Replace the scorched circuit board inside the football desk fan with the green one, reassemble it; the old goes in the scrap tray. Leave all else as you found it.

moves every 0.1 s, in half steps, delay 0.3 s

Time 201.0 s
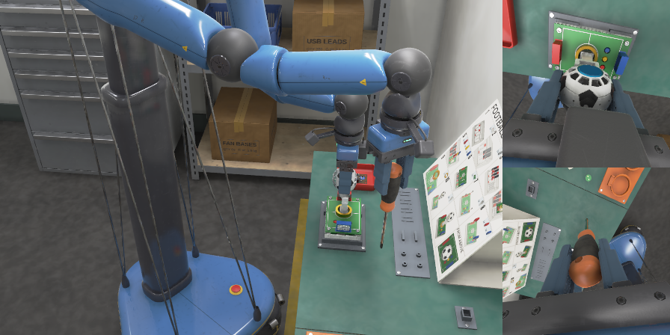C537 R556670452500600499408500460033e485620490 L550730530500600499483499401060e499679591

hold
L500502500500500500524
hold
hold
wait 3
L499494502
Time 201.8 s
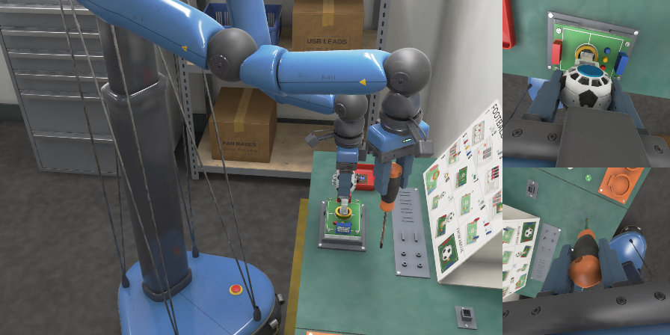C537 R556670452500600499408500460033e485620490 L550732530500600499483499401064e499679591

L499470502
R497500505 L501444503
R492510525500496500500 L515428514499500497500
R489524549500492500500 L531428533
R484536572502488501500 L548456560
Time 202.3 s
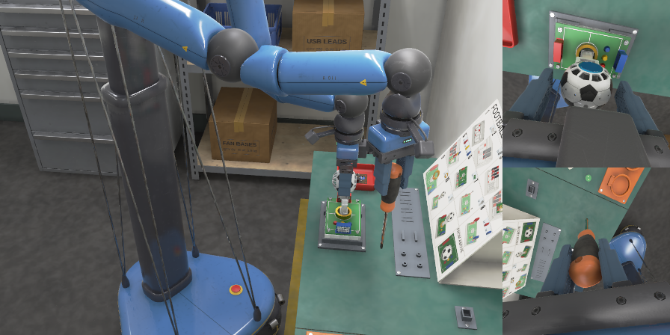C537 R556670452500600499408500460033e485620490 L550727530500600499483499401084e499679591

R479542588502486501500 L556490581
R477546596500484500500 L544516593
R477546596500484500500 L526530596
R476546593502484501500 L513540597
R474546592502484501500 L508544599
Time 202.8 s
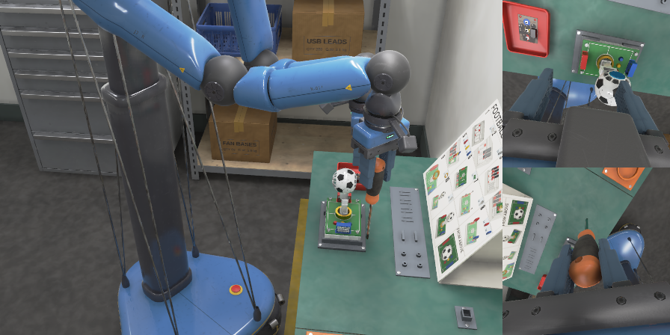C537 R552678467500600500412500452033e481637499 L560716542501600499483499401084e501679593

R474546592500486500500 L506546597502500501500
R477546591500486500500 L509546597
R479546592502484501500 L509546597503500499500
R480548591502484501500 L507546596
R483546569500488500500 L507540581
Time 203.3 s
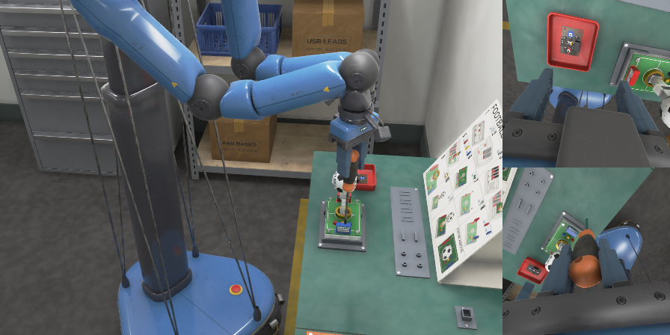C537 R545691493501600500420500440033e471655513 L564727569500600499483499401084e493681603

R488540547500492500500 L505530561
R494528522 L502516534
R497516505
hold
R501500498
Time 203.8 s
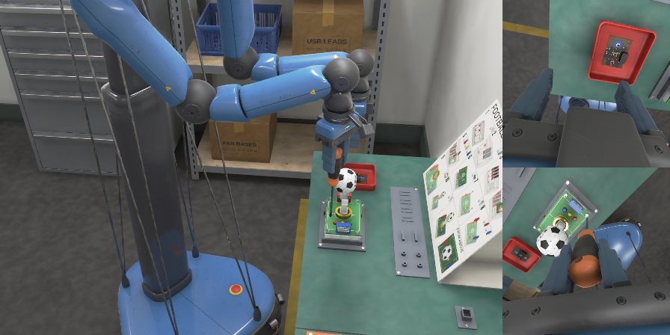C537 R540704514500600500428500430033e463663523 L566738592500600499483499401084e487681606

hold
hold
hold
hold
R498520499
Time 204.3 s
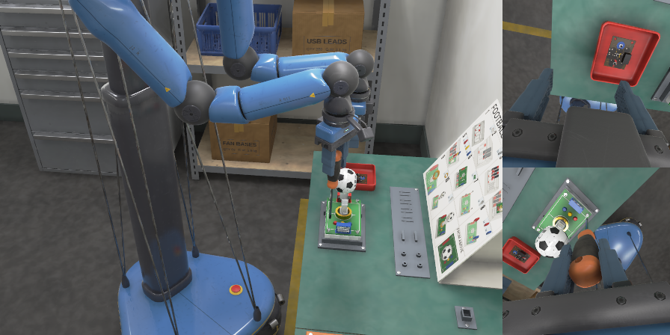C537 R540706514500600500428500430033e463664524 L566738593500600500483500401084e487681606

R498540499
R498538499
R498524499500508500500
R498520499500550500500
R500520500498594499500
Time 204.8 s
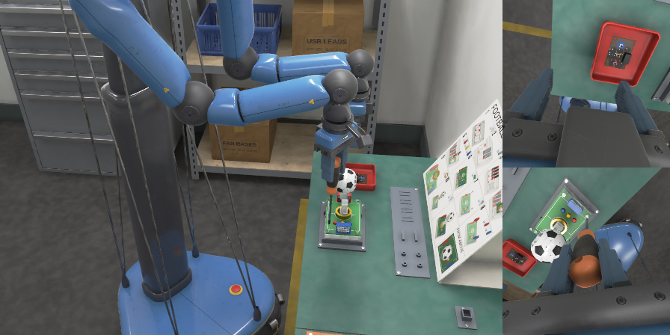C537 R540712514500600500428500430033e462664524 L566738593500600500483500401084e487681606

R500512500498612499500
R498512499500616500500
R499512497500618500500
R498512499500616500500
R498512499500616500500
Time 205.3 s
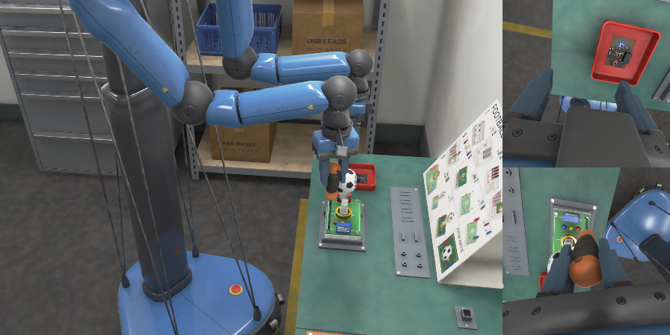C537 R540715514500600499400500493033e461665524 L566738594500600500483500401084e487681606

R498512499500618500500
R497510501500618500500
R497510501498618499500
R497510501498616499500
R497510501500616500500
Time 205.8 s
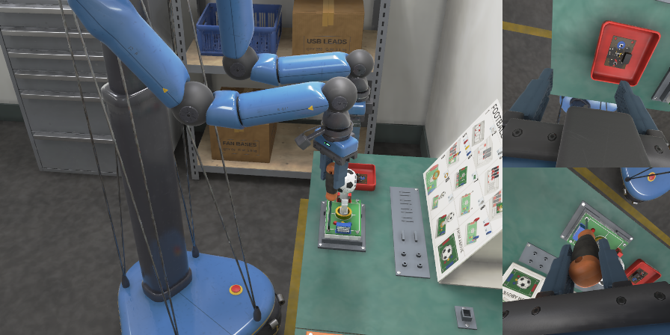C537 R540715514499600500451500587033e461665524 L566738593500600500483500401084e487681606

R498510499500616500500
R499510502500618500500
R499510502500618500500
R499510502500616500500
R499510502501616498500
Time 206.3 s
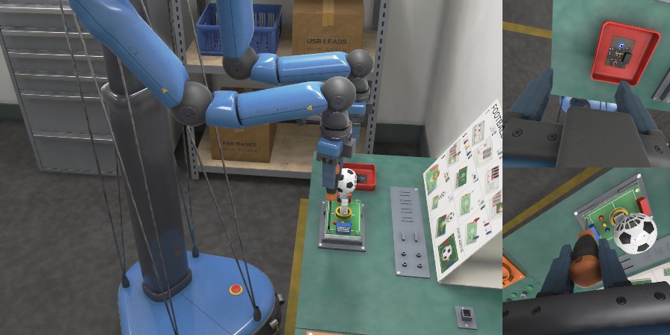C537 R539715514500600500547500588033e461665524 L566738593500600500483500401084e487681606

R499510502500618500500
R500510500500618500500
R500510500500616500500
R500510500500616500500
R500510500500608500500
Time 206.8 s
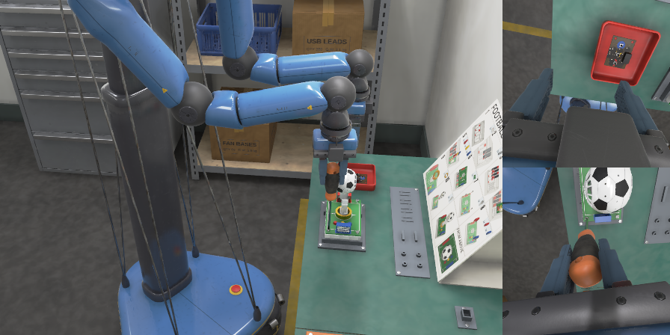C537 R539715515500600500599500484033e461665524 L566738593500600500483500401084e487681606

R500510500500568500500
hold
hold
R499510502500500500500
hold
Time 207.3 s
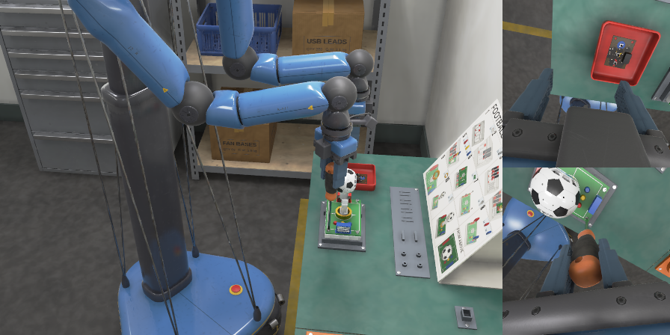C537 R540715515500600500554500416033e461665524 L566738593500600500483500401084e487681606

hold
R498500499501490498500
R498492499501476498500
R500490500500446500500
R499494502500416500500
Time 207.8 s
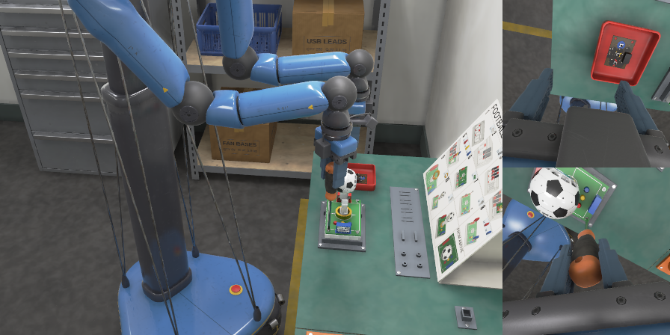C537 R540715515500600499553500415033e461665524 L566738593500600500483500401084e487681606

R497498501500398500500
R496498500500388500500
R498498499500384500500
R499500497502384501500
R501500498501384503500
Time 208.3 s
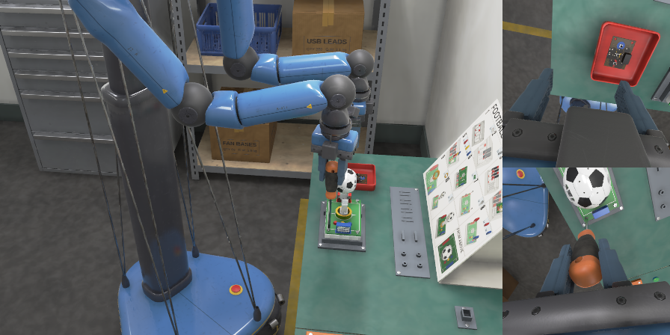C537 R539714515500600500595500470033e461665524 L566738593500600500483500401084e487681606

R500498500500384500500
R498498499500384500500
R498500499500382500500
R500500500500382500500
R501500498500384500500
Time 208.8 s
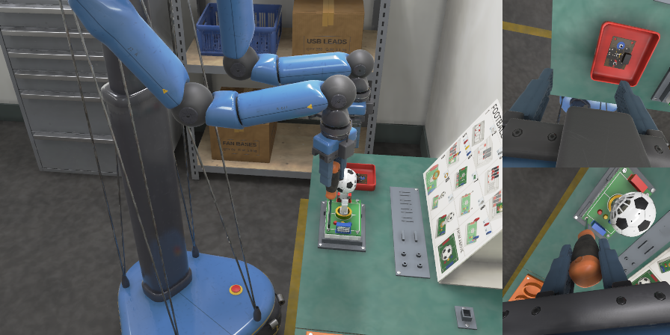C537 R539714514500600500569500572033e461665524 L566738593500600500483500401084e487681606

R501498498500384500500
R501498498500382500500
R502500501500382500500
R502500501500384500500
R500498500500384500500
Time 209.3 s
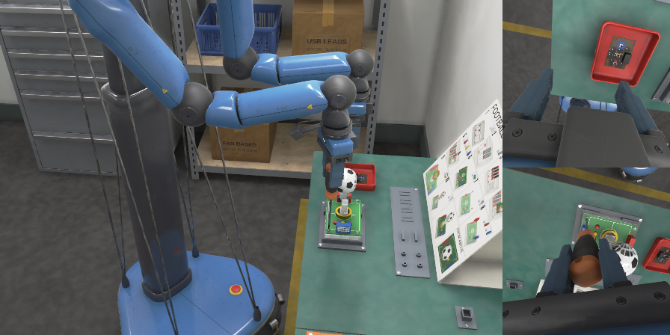C537 R539714514500600500476500597033e461665524 L566738593500600500483500401084e487681606

R500498500500382500500
R501498503500382500500
R501500503500384500500
R500500500500384500500
R500500500500400500500
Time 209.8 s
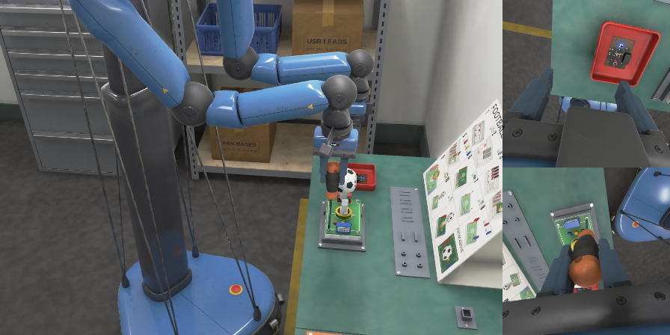C537 R540714514500600500400500508033e461665524 L566738593500600500483500401084e487681606

R500508500500482500500
R500516500500570500500
R498512499500610500500
R498510499498618499500
R498510499500618500500
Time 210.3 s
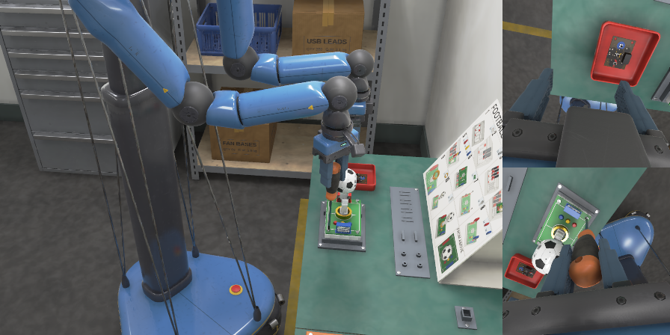C537 R540715514500600500413500451033e461665524 L566738593500600500483500401084e487681606

R499510497500618500500
R498510499500618500500
R498510499498618499500
R497510501498620499500
R498510499499618497500
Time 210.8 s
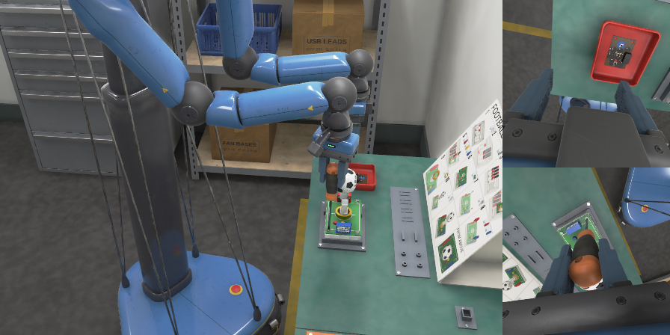C537 R540715514500600500412500547033e461665524 L566738593500600500483500401084e487681606

R498510499501618498500
R498510499500618500500
R499510502500618500500
R499510502500620500500
R499510502500618500500
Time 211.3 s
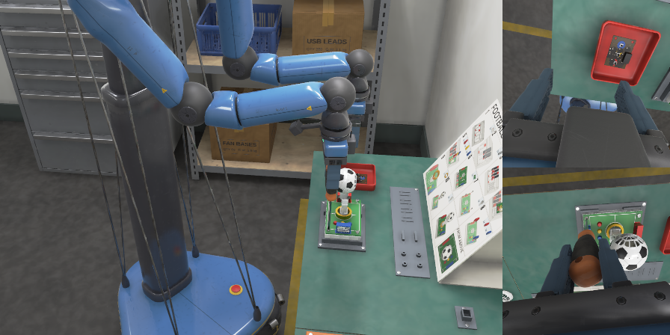C537 R539715514500600500504500600033e461665524 L566738593500600500483500401084e487681606

R499510502500618500500
R499510502500618500500
R500510500500618500500
R500510500500618500500
R500512500500620500500
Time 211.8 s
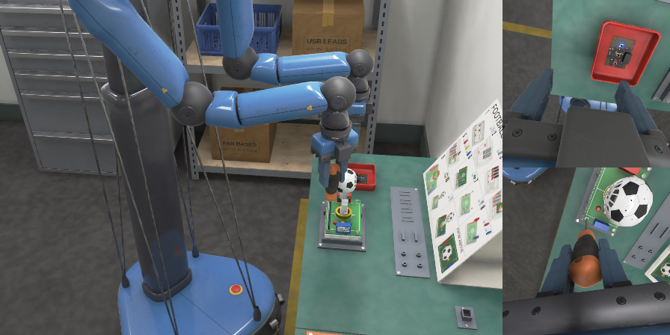C537 R539715515500600500592500540033e461665524 L566738593500600500483500401084e487681606

R500512500498618499500
R500512500498610499500
R500512500501570498500
hold
R500510500500504500500
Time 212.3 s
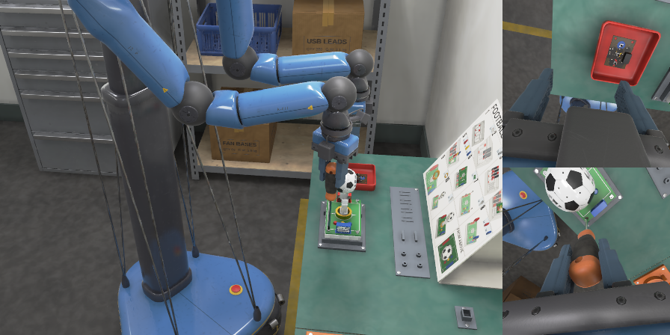C537 R540715515500600500576500435033e461665524 L566738593500600500483500401084e487681606

hold
hold
R498502499501492498500
R498494499501478498500
R500492500500446500500
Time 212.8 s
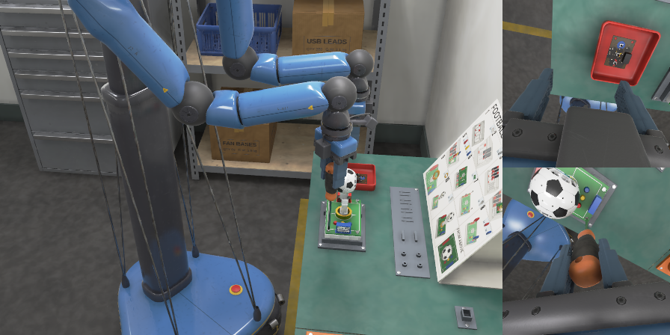C537 R540715515500600500553500415033e461665524 L566738593500600500483500401084e487681606

R499494502500416500500
R497496501500398500500
R496498500500390500500
R498500499500384500500
R498500499500384500500
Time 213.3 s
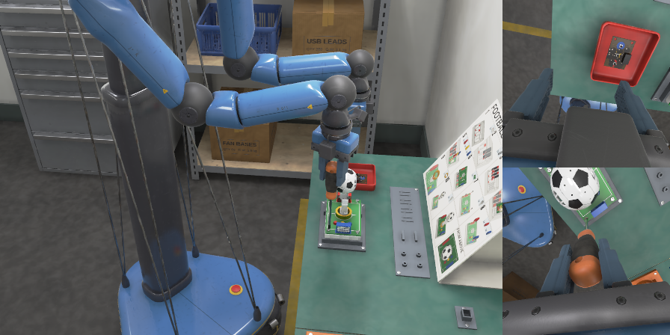C537 R540714515500600500587500450033e461665524 L566738593500600500483500401084e487681606

R499498497500384500500
R499498497499382502500
R501498498499382502500
R500500500502384501500
R500500500502384501500
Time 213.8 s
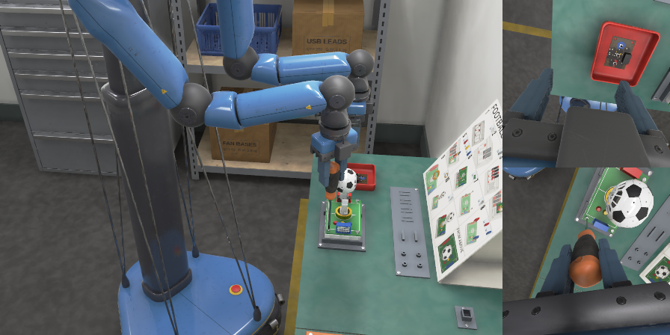C537 R539714514500600500583500555033e460666524 L566738593500600500483500401084e487681606

R500500500500384500500
R500500500500382500500
R500500500500382500500
R503498499500384500500
R503498499500384500500
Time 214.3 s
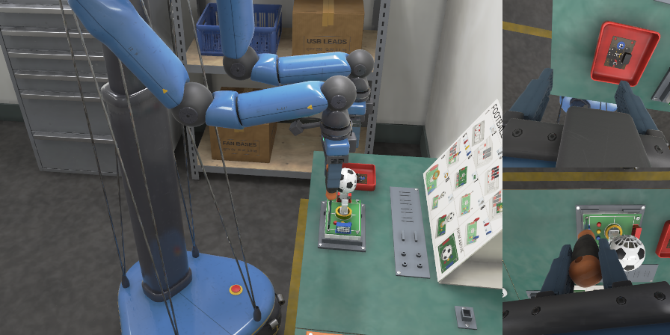C537 R539714514500600500486500599033e461665524 L566738593500600500483500401084e487681606

R500498500500382500500
R500498500500382500500
R501500503500384500500
R501500503500384500500
R499498502500384500500
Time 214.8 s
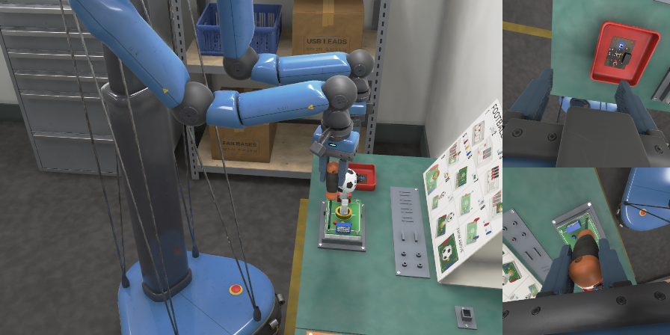C537 R540714514500600500405500530033e461665524 L566738593500600500483500401084e487681606

R500500500500400500500
R500510500500482500500
R500516500500570500500
R499512497500608500500
R498512499501616498500
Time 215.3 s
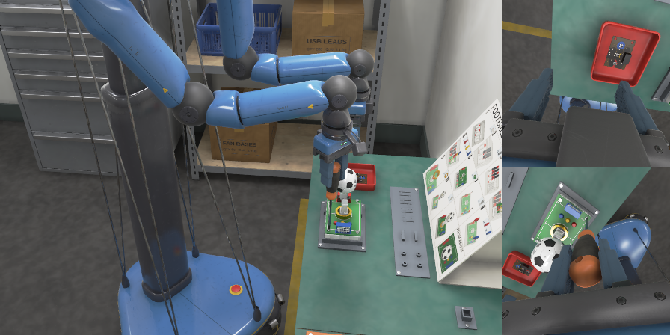C537 R540715514500600499420499440033e461665524 L566738593500600500483500401084e487681606

R498512499501618498500
R498512499500618500500
R498512499500620500500
R498512499500620500500
R498512499500618500500
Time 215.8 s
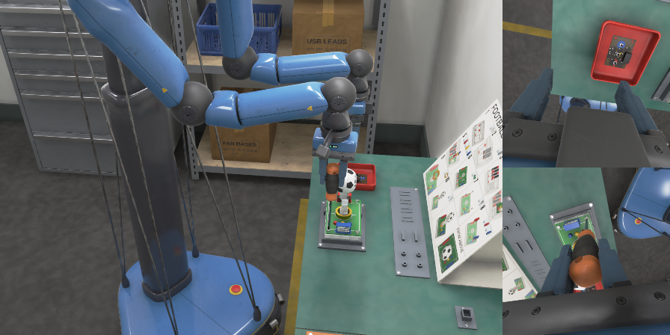C537 R540715514500600500407500537033e461665524 L566738593500600500483500401084e487681606

R497512501498618499500
R497512501498618499500
R498512499500618500500
R498512499500618500500
R500512500500618500500
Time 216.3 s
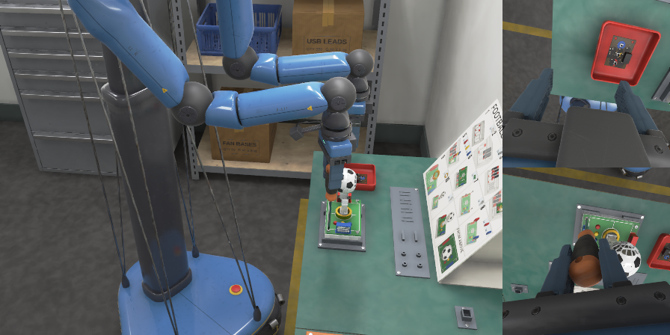C537 R539715514500600500482500598033e461665524 L566738593500600500483500401084e487681606

R499512502498618499500
R499512502498620499500
R500512500501618498500
R500512500501618498500
R500512500500620500500
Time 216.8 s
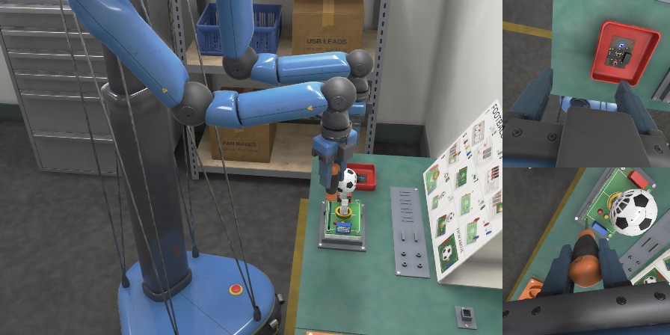C537 R539716515500600499587501550033e461665524 L566738593500600500483500401084e487681606

R500512500500618500500
R500512500498618499500
R500512500498610499500
R500512500500570500500
hold
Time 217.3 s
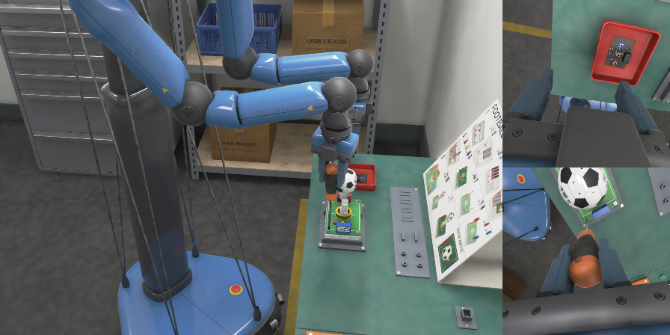C537 R540716515500600500583500444033e461665524 L566738593500600500483500401084e487681606

hold
hold
R498502499501492498500
R498494499501478498500
R500492500500448500500
